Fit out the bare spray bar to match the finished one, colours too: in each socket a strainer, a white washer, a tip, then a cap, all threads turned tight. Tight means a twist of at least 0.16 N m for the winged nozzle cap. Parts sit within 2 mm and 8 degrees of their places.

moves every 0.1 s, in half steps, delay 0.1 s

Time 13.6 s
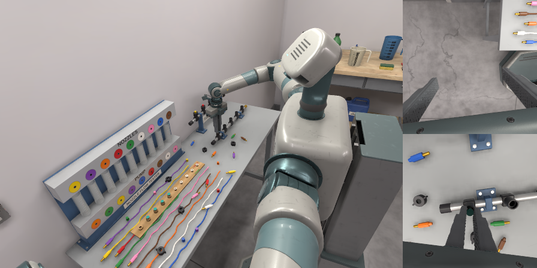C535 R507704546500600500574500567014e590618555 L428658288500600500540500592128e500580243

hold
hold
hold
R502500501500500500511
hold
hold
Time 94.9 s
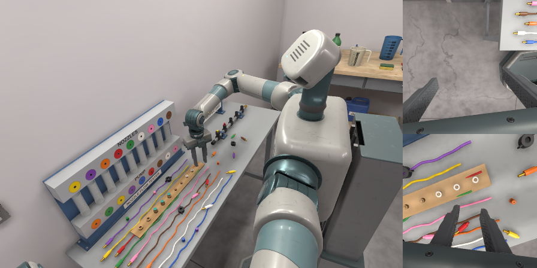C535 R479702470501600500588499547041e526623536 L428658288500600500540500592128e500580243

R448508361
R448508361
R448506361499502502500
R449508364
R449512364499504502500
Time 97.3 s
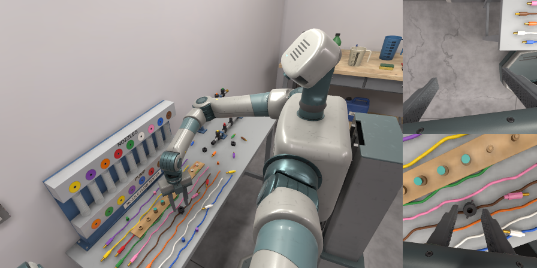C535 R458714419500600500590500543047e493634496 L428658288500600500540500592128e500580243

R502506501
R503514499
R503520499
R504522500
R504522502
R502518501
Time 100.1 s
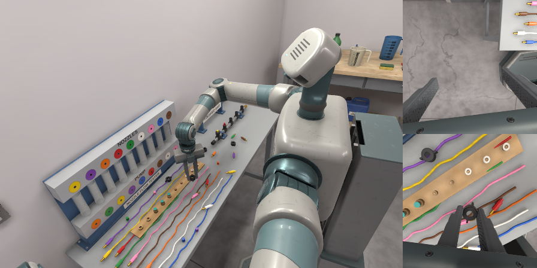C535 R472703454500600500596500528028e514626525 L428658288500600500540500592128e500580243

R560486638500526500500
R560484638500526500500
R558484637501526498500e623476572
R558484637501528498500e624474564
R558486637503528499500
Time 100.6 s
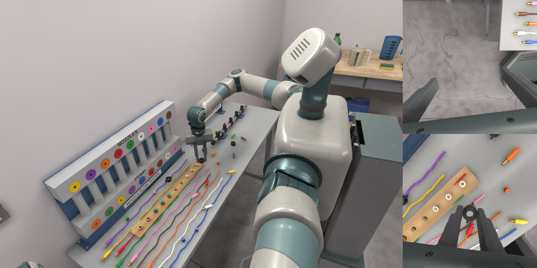C535 R484700481500600499599500510028e538623543 L428658288500600500540500592128e500580243

R560486638502528501500
R560486638500528500500
R559486640500528500500
R560486638500528500500
R560486638502528501500
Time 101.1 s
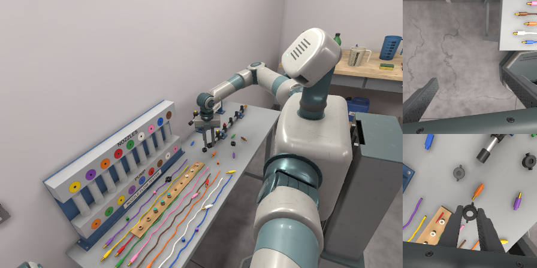C535 R496697511500600499599500489028e568618554 L428658288500600500540500592128e500580243

R560486638503528499500e610482514
R558486637503526499500e600482509
R558486637501524498500e591480505
R558486637500522500500
R558484637500520500500
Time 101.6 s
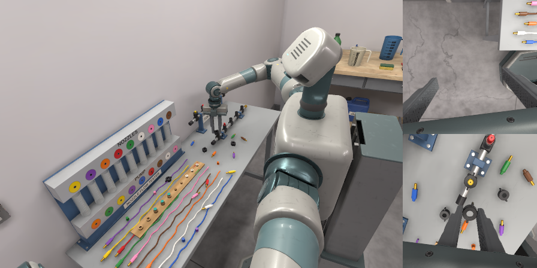C535 R505695535500600500596499474028e585616555 L428658288500600500540500592128e500580243

R558488637502520501500
R558492633502518501500
R551502614502514501500
R539512591503510499500
R526522558
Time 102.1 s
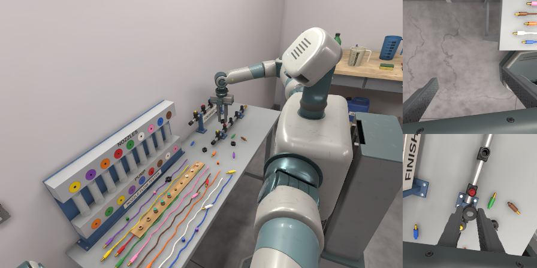C535 R517694562500600499592500462028e601614555 L428658288500600500540500592128e500580243

R513524533
R508520512500502500500
hold
hold
hold
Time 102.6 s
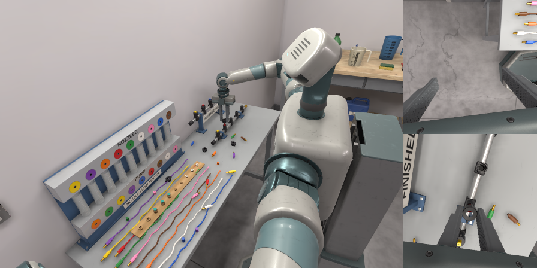C535 R518698566500600500592499460028e601615555 L428658288500600500540500592128e499580243

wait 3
R501498498
hold
hold
R501510498
R501520498
R501532498
R501534498
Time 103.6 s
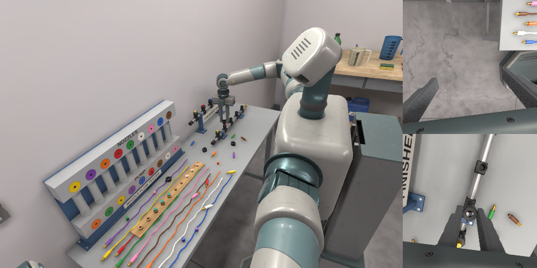C535 R518700565500600499592499460028e601615555 L428658288500600500540500592128e499580243

R501532498
R501528498
hold
R503510499
hold
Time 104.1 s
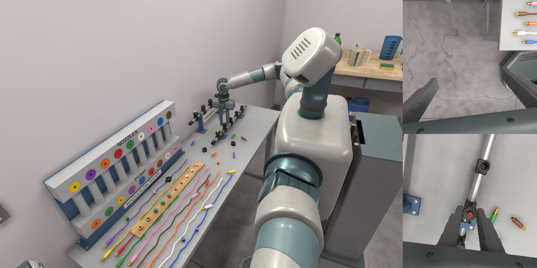C535 R518706565500600500592500460028e600617555 L428658288500600500540500592128e499580243

hold
R503500499500526500500
R503500499500558500500
R503500499500594500500e497496501
R503500499500622500500
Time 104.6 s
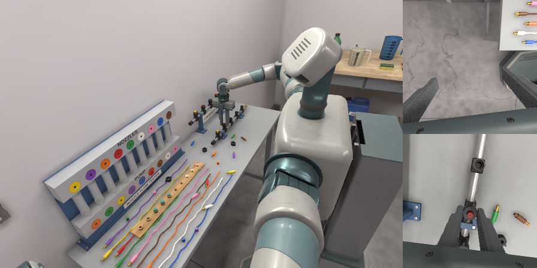C535 R518706565500600500580499440028e600617555 L428658288500600500540500592128e500580243

R503500499500638500500
R503500499500646500500
R503500499500650500500
R503500499500650500500
R503500497500652500500e497496501
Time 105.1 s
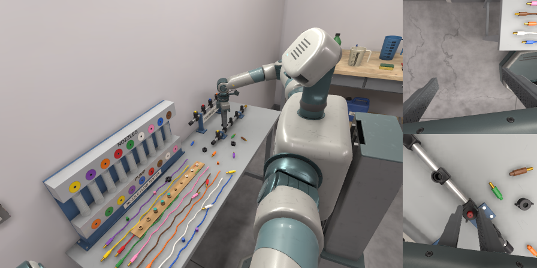C535 R518706566500600499496499400028e600617555 L428658288500600500540500592128e500580243

R503500497500652500500
R502500496500652500500
R502500496500650500500
R502500496500650500500
R502500496500650500500
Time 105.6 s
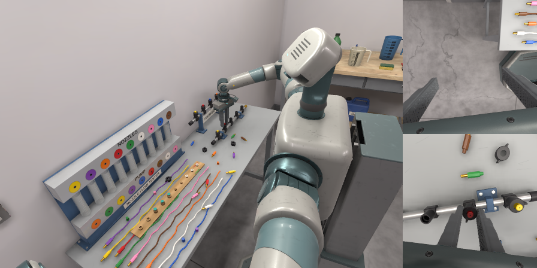C535 R518706566499600500413500451027e600617555 L428658288500600500540500592128e500580243

R502500496498652499500
R502500496498652499500
R502500496498652499500e493500501
R502500496500650500500
R500500496499650502500
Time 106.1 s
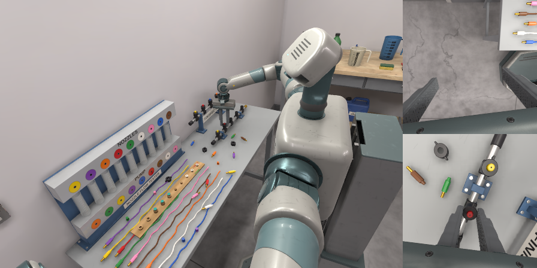C535 R518706566500600501408500540027e600618555 L428658288500600500540500592128e499580243

R500500496499648502500
R500500496499634502500
R500500496499612502500
R499500497499574502500
hold
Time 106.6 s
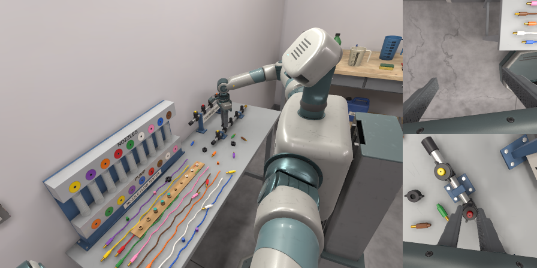C535 R518706566500600501479499598027e600618555 L428658288500600500540500592128e499580243

R499500497
R499500497500506500500
hold
hold
hold
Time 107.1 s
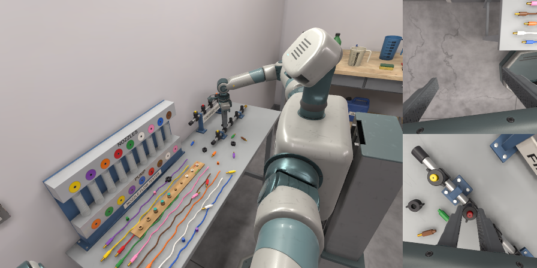C535 R518706566500600500486500599027e600618555 L428658288500600500540500592128e499580243

R499500497500498500524
hold
hold
hold
R503498499500496500500
R503498499500474500500e497494501
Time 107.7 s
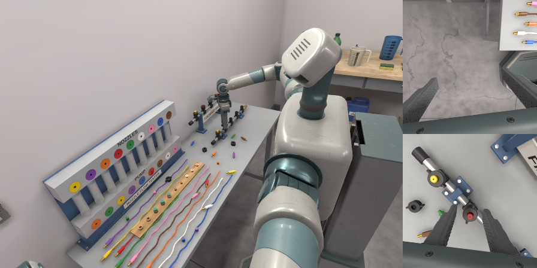C535 R518706565500600500486500599051e600618555 L428658288500600500540500592128e500580243

R503498499500444500500
R500498500499408502500
R501498498500380500500
R502498501500362500500
R503498499500354500500
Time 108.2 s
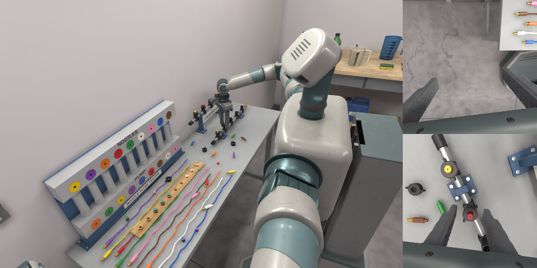C535 R518706565500600500448500585051e600618555 L428658288500600500540500592128e500580243

R503498499500352500500e497494501
R503498499500350500500
R500498500500350500500
R500498500500350500500
R503500499500350500500
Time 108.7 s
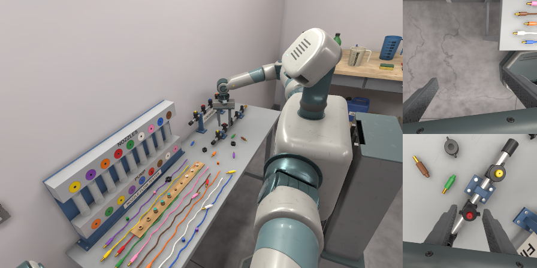C535 R518706565500600500400500492051e600617555 L428658288500600500540500592128e500580243

R503500499500350500500
R503500499500350500500
R503498499499350502500e497496501
R500498500499350502500
R500496500500350500500
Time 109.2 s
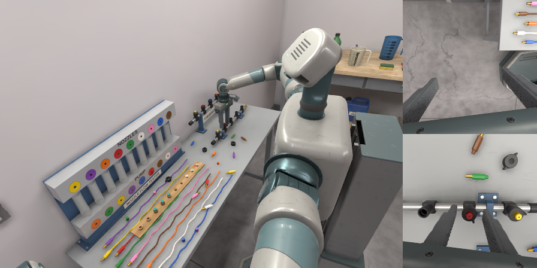C535 R518706565500600500445500417051e600617555 L428658288500600500540500592128e500580243

R503498499500350500500
R503498499500350500500
R503498499500350500500
R502498501500350500500
R503500499500350500500e497494501
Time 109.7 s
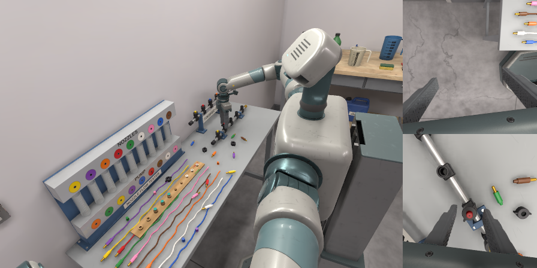C535 R518706565500600500542500409051e600617555 L428658288500600500540500592128e500580243

R503500499500350500500
R501498498500348500500
R500498500500348500500
R503498499500350500500
R502498501500350500500
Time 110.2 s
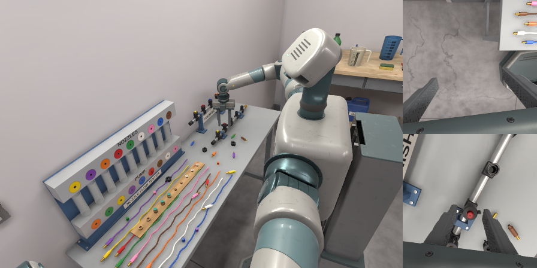C535 R518706565500600500600500498051e600617555 L428658288500600500540500592128e500580243

R503498499500350500500
R502498501500352500500e497494501
R502498501500364500500
R500498500500380500500
R503500499500404500500
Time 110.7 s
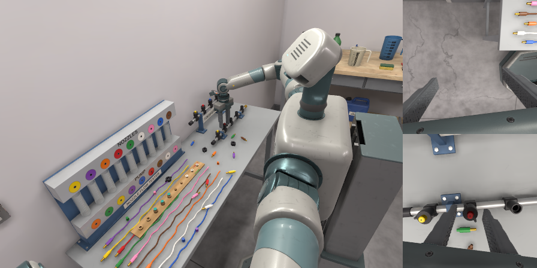C535 R518706565500600500558500582051e600616555 L428658288500600500540500592128e500580243

R503498499500430500500
R503498499500456500500
hold
hold
R501498498502498501467
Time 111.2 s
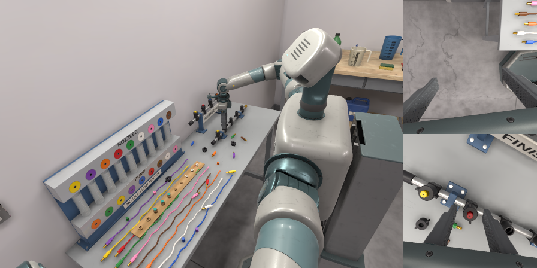C535 R518706565500600500522500598051e600616555 L428658288500600500540500592128e500580243

hold
hold
hold
R502500496500504500500
R502500496500526500500
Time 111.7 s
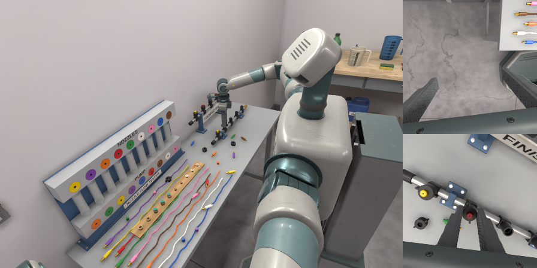C535 R518706566500600501522499598028e600616555 L428658288500600500540500592128e500580243

R502500496500556500500
R502500496500592500500
R502500496500620500500
R502500496500638500500
R502500496500646500500e493498501
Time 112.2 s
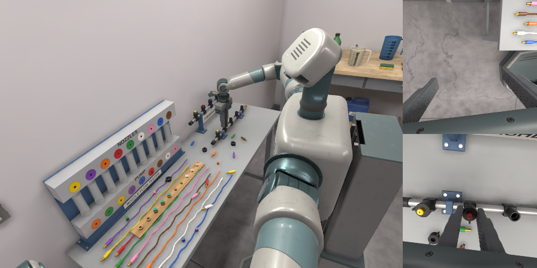C535 R518706566500600500565500576028e600617555 L428658288500600500540500592128e500580243

R502500496500650500500
R502500496500650500500
R502500496500652500500
R502500496499652502500
R502500496499652502500
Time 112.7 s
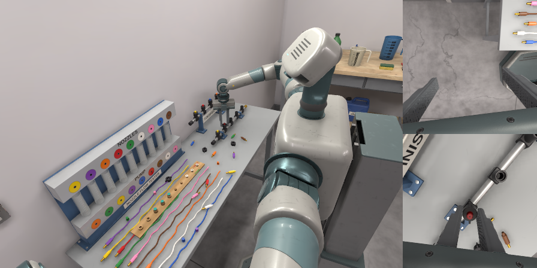C535 R518706566501600500597500477028e600617555 L428658288500600500540500592128e500580243

R502500496499650502500e497498501
R500500496499650502500
R500500496499652502500
R500500496499652502500
R499500497499652502500
